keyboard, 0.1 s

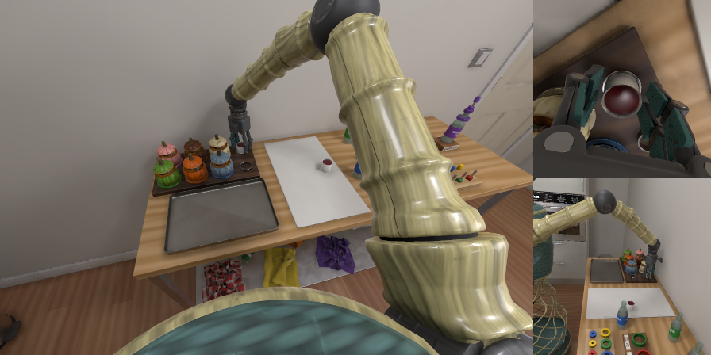R -116 561 765, -1 100 -1, 86 0 -51, 56. Base. Head -16 45. Camera 620, 0 71 70, 100 0 0

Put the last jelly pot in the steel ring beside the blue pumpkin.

> r8
